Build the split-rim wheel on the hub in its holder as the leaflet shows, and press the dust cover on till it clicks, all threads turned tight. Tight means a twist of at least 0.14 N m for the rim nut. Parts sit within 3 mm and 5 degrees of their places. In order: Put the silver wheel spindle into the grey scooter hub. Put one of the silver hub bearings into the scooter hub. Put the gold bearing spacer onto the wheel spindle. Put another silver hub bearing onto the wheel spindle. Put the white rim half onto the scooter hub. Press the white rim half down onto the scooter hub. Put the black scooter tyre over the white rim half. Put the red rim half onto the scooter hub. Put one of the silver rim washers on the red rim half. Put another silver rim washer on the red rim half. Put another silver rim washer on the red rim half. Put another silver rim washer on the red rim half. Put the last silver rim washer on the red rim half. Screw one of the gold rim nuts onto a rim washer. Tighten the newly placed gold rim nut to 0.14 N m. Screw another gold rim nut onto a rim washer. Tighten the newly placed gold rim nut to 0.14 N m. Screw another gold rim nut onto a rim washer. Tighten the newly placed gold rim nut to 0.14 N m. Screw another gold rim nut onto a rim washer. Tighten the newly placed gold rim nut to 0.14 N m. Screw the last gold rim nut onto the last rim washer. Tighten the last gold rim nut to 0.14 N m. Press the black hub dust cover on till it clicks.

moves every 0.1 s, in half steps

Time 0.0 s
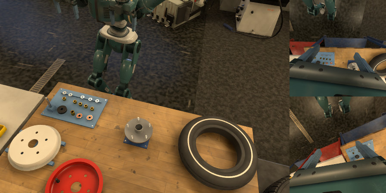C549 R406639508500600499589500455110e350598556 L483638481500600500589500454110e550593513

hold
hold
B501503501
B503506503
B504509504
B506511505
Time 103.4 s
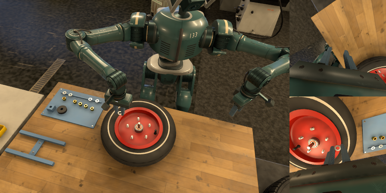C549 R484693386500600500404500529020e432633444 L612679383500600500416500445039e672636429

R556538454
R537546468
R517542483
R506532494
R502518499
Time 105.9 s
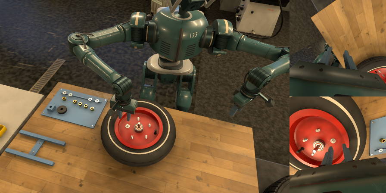C549 R486696385500600499404501529030e434634440 L613679383500600500416500445039e672636429

R432468571503498501500
R422484583
R415498590500498500500
R412510593500498500500
R415518590
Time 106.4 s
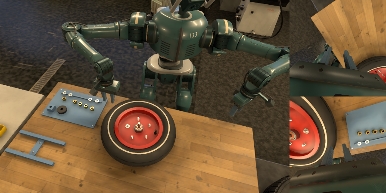C549 R465692408500600499404500528030e421638469 L612679383500600500416500445039e672636429

R420536584502498499500
R426552578
R440564564501498502500
R456570548501498502500
R474558528e507512538
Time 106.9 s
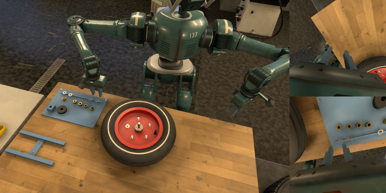C549 R447706427500600500403500526030e419645496 L612679383500600500416500445039e672636429

R488540513e504510516
R495520504
R498508501500500500500
hold
hold
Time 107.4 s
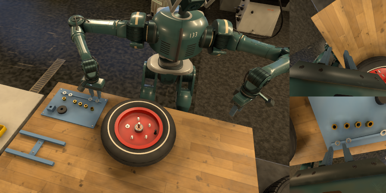C549 R445712428500600500403500526030e420647498 L612679383500600500416500445039e672636429

hold
R499522498
R501542496
R501546496
R499536498
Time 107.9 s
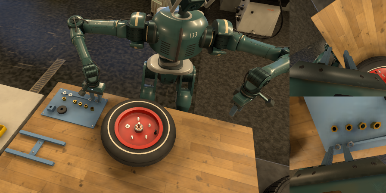C549 R445720428500600500403500526030e419646496 L612679383500600500416500445039e672636429

R500518500
hold
hold
R501502502500500500470
hold
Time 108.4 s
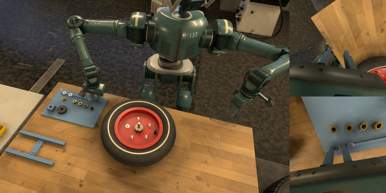C549 R445721428499600500403499526025e419646496 L612679383500600500416500445039e672636429

hold
hold
hold
hold
R503468497
R507432491
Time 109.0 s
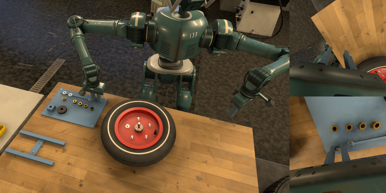C549 R446716427500600500403500526020e419646496 L612679383500600500416500445039e672636429

R520406474
R534400458
R550410438
R562430423
R574454410
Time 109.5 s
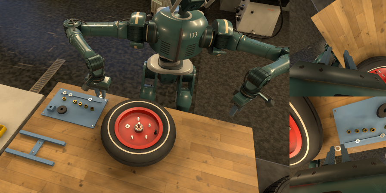C549 R458694412500600500403500526020e419641480 L612679383500600500416500445039e672636429

R580472403e526460372
R583488400e540462373
R582496398e554468377
R584500396
R584502396
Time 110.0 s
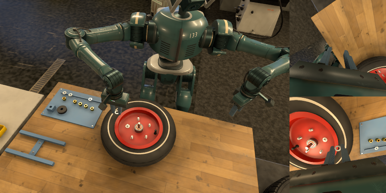C549 R481691384500600501403500526020e431632445 L612679383500600500416500445039e672636429

R579510401
R571522413
R556536431
R541548449
R521548471
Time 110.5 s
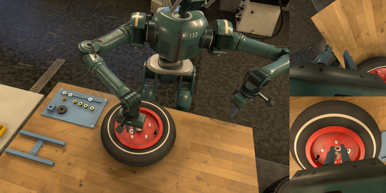C549 R497699366500600500403500526020e449635425 L612679383500600500416500445039e672636429

R506538487
R499522496
hold
hold
hold
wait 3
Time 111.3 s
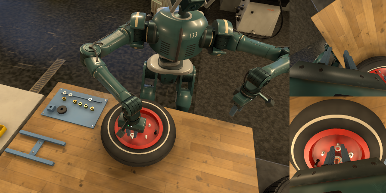C549 R497703365500600500403500526020e451637423 L612679383500600500416500445039e672636429

R497512499
R497524499
R497528499
R499524498500500500510
R500514500
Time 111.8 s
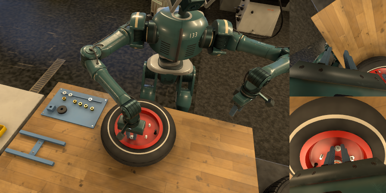C549 R497708365500600500403500526020e451640423 L612679383500600500416500445039e672636429

hold
R500500500
hold
hold
R497472503
R493446509
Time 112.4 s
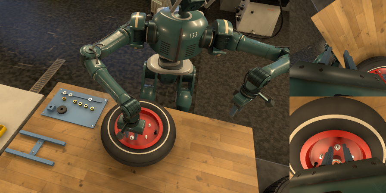C549 R496705365500600500403500526030e451639423 L612679383500600500416500445039e672636429

R480432522
R466434536e460466538
R451448552e450470550
R439466567502502499500
R427484579502504499500
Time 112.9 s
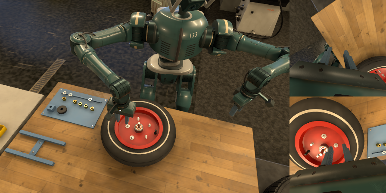C549 R484692378500600500404500527030e439632435 L612679383500600500416500445039e672636429

R418492587
R415498590500502500500
R417502589501502502500
R415506590
R415512590502502499500
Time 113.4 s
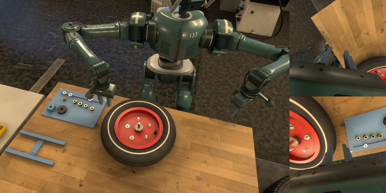C549 R461692402500600499404500529030e422636463 L612679383500600500416500445039e672636429

R418522587502504499500
R420532586
R423544583
R429552574500502500500
R439556562500504500500
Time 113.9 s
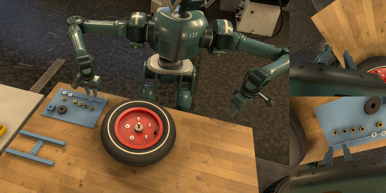C549 R441703424501600499405501531030e419645494 L612679383500600500416500445039e672636429

R454554548e512518562
R471546532e508516535
R486532514
R495518504
hold
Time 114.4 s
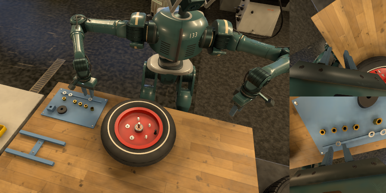C549 R435712430500600500405500532030e421648504 L612679383500600500416500445039e672636429

hold
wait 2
R501522502
R499544504
R499546503
R500532500
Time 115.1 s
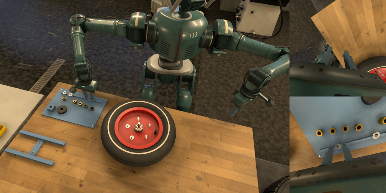C549 R435719431500600500405500532030e421648503 L612679383500600500416500445039e672636429

R500518500
hold
hold
R500502500500502500470
hold
